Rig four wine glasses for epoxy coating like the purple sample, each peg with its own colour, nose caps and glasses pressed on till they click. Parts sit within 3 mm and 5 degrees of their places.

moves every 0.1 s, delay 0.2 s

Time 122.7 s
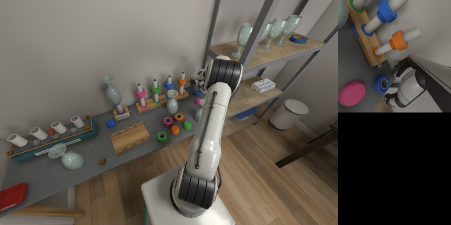C550 R562670464529592528430500571075t522518677i534614678m509615678r486557593l470556584e542561339

hold
R499499499
hold
R499498498
R498498497
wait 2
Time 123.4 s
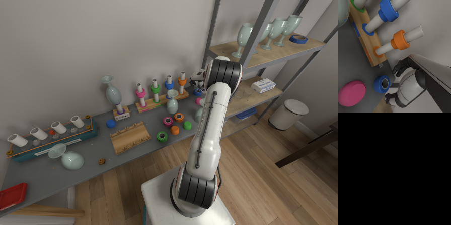C550 R562671465529591528430500571075t522518677i534614678m509615678r486557593l470556584e542561339

hold
R500502498
R499507496
R499514495
R499517495
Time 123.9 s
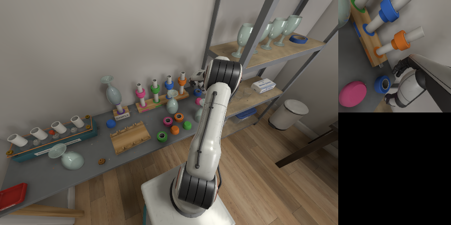C550 R561672464529591528430500571075t522518677i534614678m509615678r486557593l470556584e542561339

R499517496
R499515498t500503500i500497500m500496500
R499512498t500505500i500495500m500494500
R500508499i500495500
R500503499t500505500i500495500m500494500
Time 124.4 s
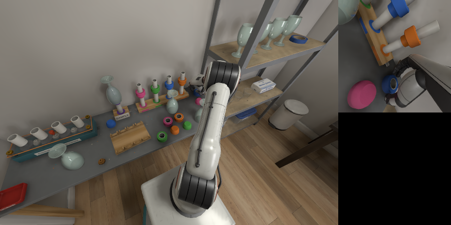C550 R561681463529591528430500571072t522519677i534613678m509613678r486557593l470556584e543563341

Rt500504500i500495500m500494500
Rt500504500i500495500m500494500
Rt499499500i500495500m500499500
Ri500494500m500500499
Rt500504499i500499500m500497499
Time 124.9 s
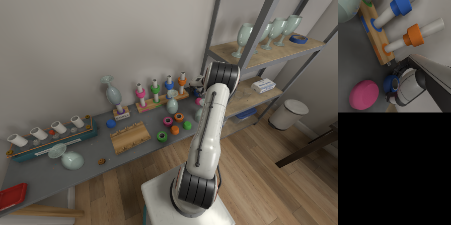C550 R561682463529591529430500571061t522524677i534605678m509606679r486557593l470556584e543565342

R500494499t501513498i499497499m500494498r499501498l500500498
R500487499t502519497i499496499m500491498r500500496l500500496
R500478499t501519497i499493498r500500496l501500496
R499475498i499492499m500490498r500500496l501501496
R499477499500500501500r500500496l501501496
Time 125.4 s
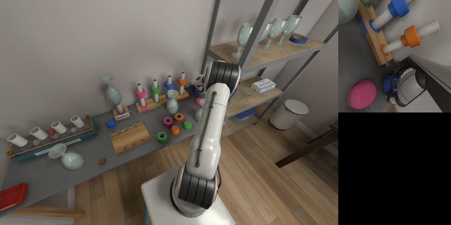C550 R561679463529591529430500571058t522525676i534604678m509605678r486557591l470556582e543564341

R499483499r500501496
R500490499r500501496l500501497
Rr500501496l500501497
hold
Rr499501497l500501497
